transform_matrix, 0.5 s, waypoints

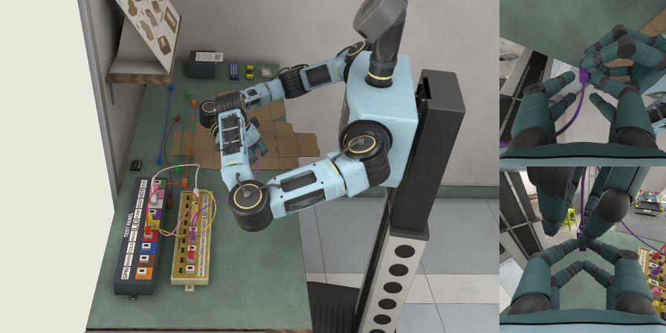R 377 -11 177, -67 72 -21, 73 68 0, 10, tips 18 -13 130, 19 13 130, -19 6 128, -19 -6 128. L 358 -8 220, -26 -34 -91, 67 -73 8, 21, tips 19 18 131, 19 -18 131, -19 -18 131, -19 18 131. Base. Camera 210 1192 1173, 10 -76 -64, -99 -16 4
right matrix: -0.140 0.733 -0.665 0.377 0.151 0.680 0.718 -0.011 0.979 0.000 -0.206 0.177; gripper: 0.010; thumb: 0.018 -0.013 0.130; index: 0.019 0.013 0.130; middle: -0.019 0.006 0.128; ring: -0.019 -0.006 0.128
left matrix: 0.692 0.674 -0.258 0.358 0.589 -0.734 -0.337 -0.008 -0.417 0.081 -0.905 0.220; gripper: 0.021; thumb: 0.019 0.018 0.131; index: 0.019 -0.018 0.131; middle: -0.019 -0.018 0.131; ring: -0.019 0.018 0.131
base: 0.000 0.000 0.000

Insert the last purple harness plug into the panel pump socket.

right matrix: -0.140 0.733 -0.665 0.377 0.150 0.680 0.718 -0.010 0.979 0.000 -0.205 0.177; gripper: 0.000; thumb: 0.018 -0.003 0.126; index: 0.018 -0.003 0.123; middle: -0.019 -0.003 0.124; ring: -0.019 0.003 0.124
left matrix: 0.693 0.674 -0.257 0.357 0.589 -0.734 -0.338 -0.010 -0.417 0.083 -0.905 0.216; gripper: 0.000; thumb: 0.019 0.004 0.127; index: 0.019 0.000 0.125; middle: -0.019 0.000 0.125; ring: -0.019 0.000 0.125
